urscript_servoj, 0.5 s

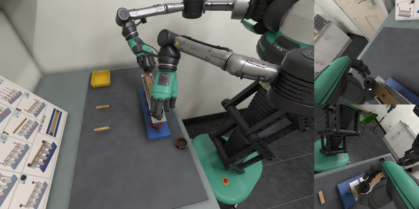R joints 90 34 -89 49 123 -100 -108, 537 -228 161, 0 1 -100, -58 81 0, 37, tips 15 21 124, 23 73 125, 6 73 125, -10 40 66, -21 39 60. L joints 95 11 -97 77 65 -109 128, 538 52 163, -1 1 -100, -41 -91 0, 37, tips 15 -21 125, 23 -73 126, 7 -72 125, -10 -40 66, -21 -39 60. Torso joints 311. Base. Camera 619 401 551, -15 -69 -71, -98 21 0
servoj([1.5747, 0.5988, -1.5451, 0.8619, 2.1532, -1.7534, -1.8869]) # right
rq_move(157) # right
set_thumb([0.015, 0.021, 0.124]) # right
set_index([0.023, 0.073, 0.125]) # right
set_middle([0.006, 0.073, 0.125]) # right
set_ring([-0.010, 0.040, 0.066]) # right
set_little([-0.021, 0.039, 0.060]) # right
servoj([1.6653, 0.1894, -1.6860, 1.3393, 1.1323, -1.8994, 2.2273]) # left
rq_move(157) # left
set_thumb([0.015, -0.021, 0.125]) # left
set_index([0.023, -0.073, 0.126]) # left
set_middle([0.007, -0.072, 0.125]) # left
set_ring([-0.010, -0.040, 0.066]) # left
set_little([-0.021, -0.039, 0.060]) # left
set_torso([0.311])
set_base([0.000, 0.000, 0.0000])

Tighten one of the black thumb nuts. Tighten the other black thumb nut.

servoj([1.5674, 0.6423, -1.5327, 0.9208, 2.1606, -1.6948, -1.7971]) # right
rq_move(231) # right
set_thumb([0.016, 0.038, 0.122]) # right
set_index([0.023, 0.063, 0.124]) # right
set_middle([0.006, 0.063, 0.124]) # right
set_ring([-0.010, 0.040, 0.063]) # right
set_little([-0.020, 0.039, 0.057]) # right
servoj([1.6741, 0.2261, -1.6932, 1.4062, 1.1086, -1.8595, 2.1645]) # left
rq_move(232) # left
set_thumb([0.016, -0.040, 0.121]) # left
set_index([0.023, -0.062, 0.124]) # left
set_middle([0.006, -0.062, 0.123]) # left
set_ring([-0.010, -0.040, 0.063]) # left
set_little([-0.020, -0.039, 0.057]) # left
set_base([0.000, 0.000, -0.0004])
